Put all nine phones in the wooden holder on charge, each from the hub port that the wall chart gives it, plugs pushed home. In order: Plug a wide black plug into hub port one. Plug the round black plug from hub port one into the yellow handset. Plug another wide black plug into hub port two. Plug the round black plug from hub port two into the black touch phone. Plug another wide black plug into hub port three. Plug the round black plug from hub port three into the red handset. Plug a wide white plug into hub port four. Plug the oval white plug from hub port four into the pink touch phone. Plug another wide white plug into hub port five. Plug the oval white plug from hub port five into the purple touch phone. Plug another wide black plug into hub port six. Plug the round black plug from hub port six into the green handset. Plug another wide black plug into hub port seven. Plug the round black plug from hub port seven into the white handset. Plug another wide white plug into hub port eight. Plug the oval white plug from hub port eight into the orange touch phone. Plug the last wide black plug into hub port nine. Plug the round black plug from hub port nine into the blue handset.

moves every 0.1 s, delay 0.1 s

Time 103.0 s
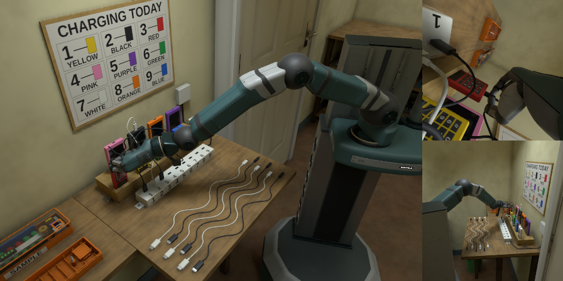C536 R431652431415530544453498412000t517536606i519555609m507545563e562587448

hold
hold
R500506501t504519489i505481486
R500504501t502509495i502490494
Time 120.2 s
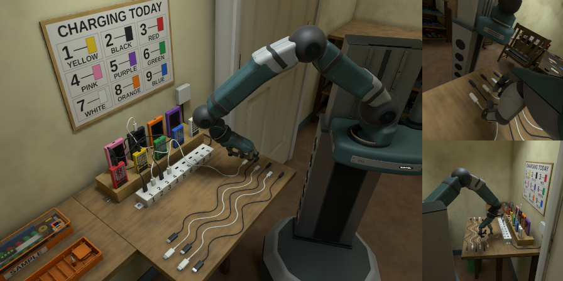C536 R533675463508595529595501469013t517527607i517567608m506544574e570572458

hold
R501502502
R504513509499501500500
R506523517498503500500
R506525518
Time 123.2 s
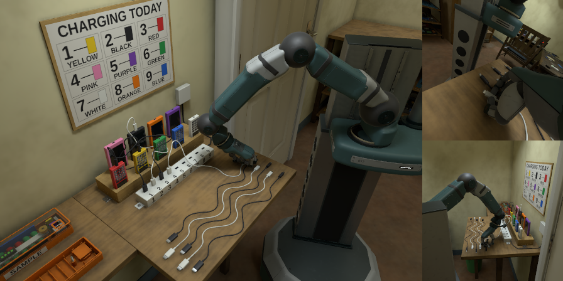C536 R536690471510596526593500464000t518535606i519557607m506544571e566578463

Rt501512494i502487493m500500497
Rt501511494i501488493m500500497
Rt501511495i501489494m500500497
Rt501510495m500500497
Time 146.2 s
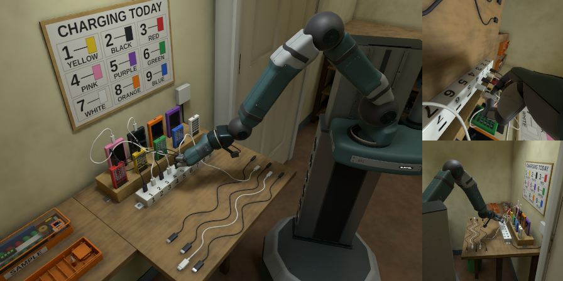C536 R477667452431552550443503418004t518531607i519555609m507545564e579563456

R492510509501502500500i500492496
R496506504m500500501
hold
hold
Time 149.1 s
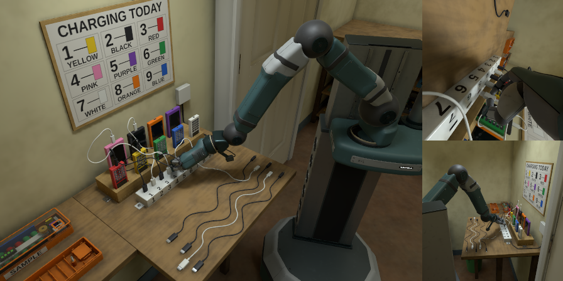C536 R473672455430549552443505418004t518531607i519556610m507545564e573568457

R500501500500500503500
R500503500500500505500
R500504500500500504500
R500504500
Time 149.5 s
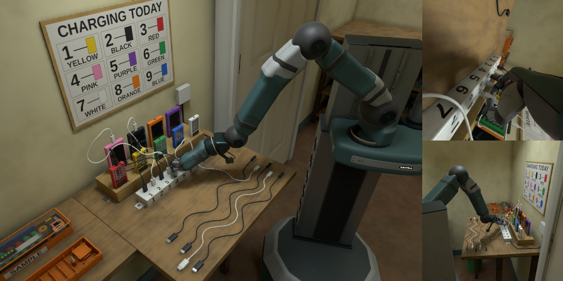C536 R473673455427546552443502418004t518531607i519556610m507545564e572569456

R500504500i501492496
R500504501
hold
Rt501503497i501491495
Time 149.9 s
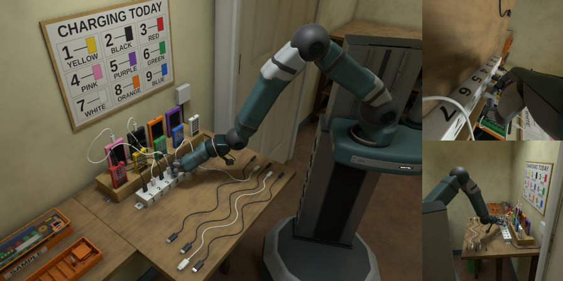C536 R474674455427545552443502418004t518531607i519556610m507545564e571570456

Rt501504497
Rt501505497i502490494m500500499
Rt501506497i502489494
R499502500t501508495i503486491
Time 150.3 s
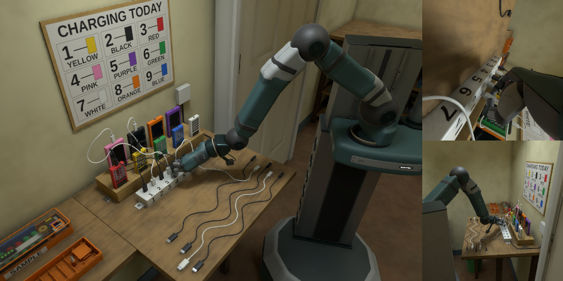C536 R474674455427545552443502418004t518532607i519556610m507545563e571571456

Rt502514491i504480486m500500501
Rt503519488i506477482m500500501
R500505501
R500508501m500500499
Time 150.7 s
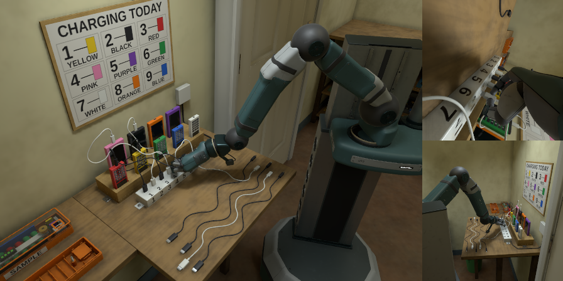C536 R474674455427545552443502418003t518532607i518556610m507545564e571571456

R500511501
R500514501
R501514502
hold
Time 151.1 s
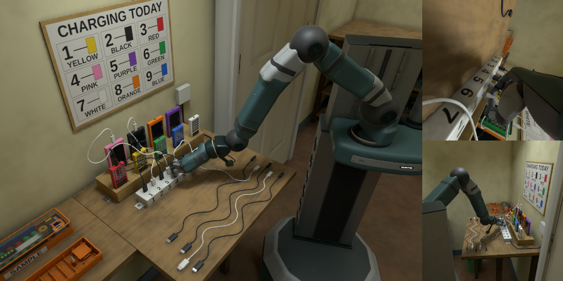C536 R473675455427544552443502418003t516533607i518556611m507545563e570572456

hold
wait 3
R501509503
R501507503
R502505504
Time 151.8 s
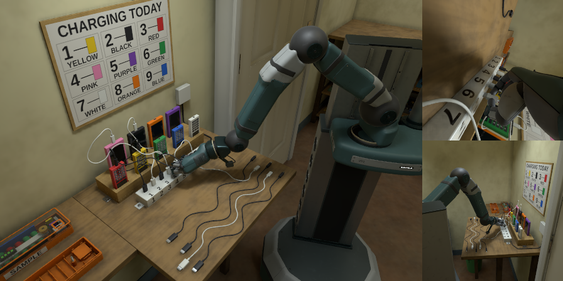C536 R473676455427544552443502418003t515533607i518557611m507545563e570572456

R503504505500501499500
R503505505
R502507503
R501508501
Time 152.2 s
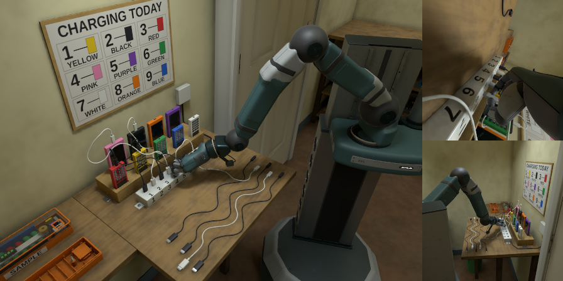C536 R474675455427544552443501418003t517533607i518557611m507545563e571571456

R501510501t503517488
R502512502
R502513502
R502513503
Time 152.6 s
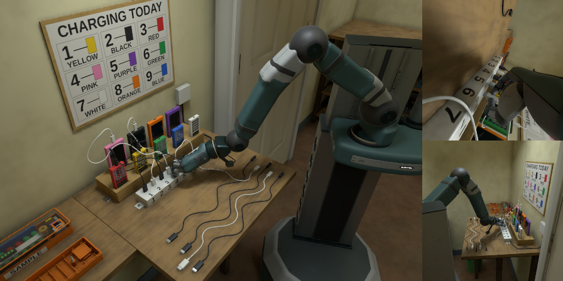C536 R474675455427544552443501418003t516533607i518557611m507545563e570572456

hold
R501512502
hold
hold
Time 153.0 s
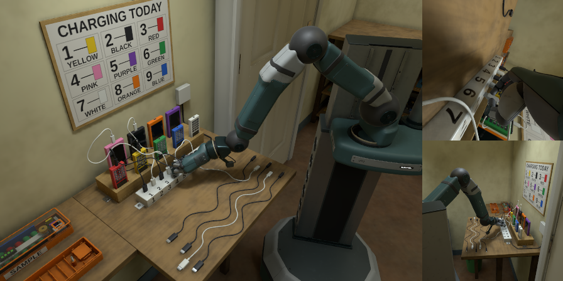C536 R474676455427544552443501418003t515533607i518557611m507545563e570572456

R506497499500500498500t504514491i505478485
R510483494498500498500t504512492i505481487
R512480484489502497500t503510493i504482487
R512486476478506495500t501505497i503486490
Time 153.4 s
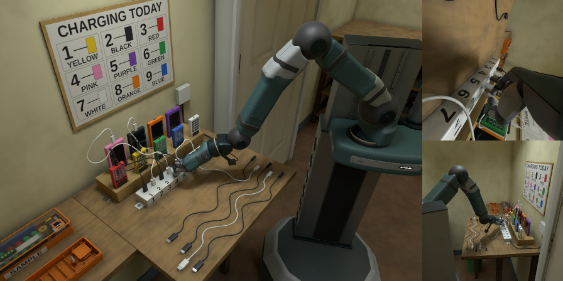C536 R476672453427547550443499418001t518535605i518556611m507545563e573569456

R509497474473508493500t499499500i502490493m500501499
R506502474473509492500t500502500i502490493
R504502476473510492500i502490494
R502502477473511493500t501505498
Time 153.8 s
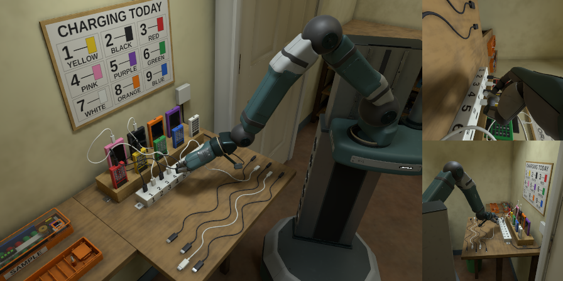C536 R480671442439571535432476430000t518534605i519553609m507546562e577564453

R500503479473511492500i502490494m500499501
R498504480473512492500t500506497i502489493
R497503481474512492500
R497504481474512492500i502488493
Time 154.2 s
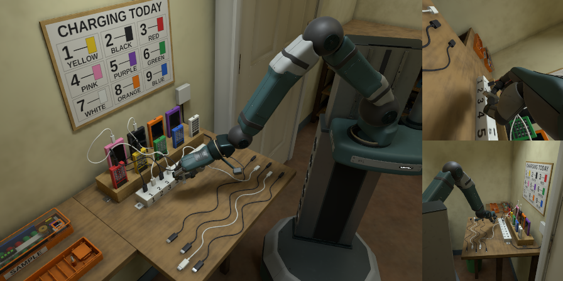C536 R480673432452587513419462455000t518535606i520553609m507545563e577565451

R497504482474513491500
R498504483475513491500
R498505483475514491500
R497505482475514491500
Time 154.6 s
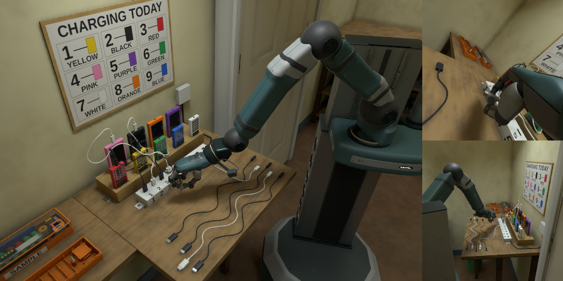C536 R480675425463592491409462483000t518535606i519552610m507545563e576567449

R495505483475515491500
R494505486476515492500
R492506488476515492500
R491506489476516491500
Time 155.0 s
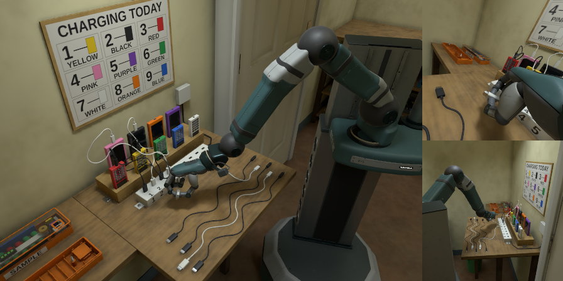C536 R478677417470587462405475518000t518535606i519552610m507545563e574569447

R491508490478515491500
R492510491481514492500
R494516494486510495500
R496521497492506497500t501505497i502490493
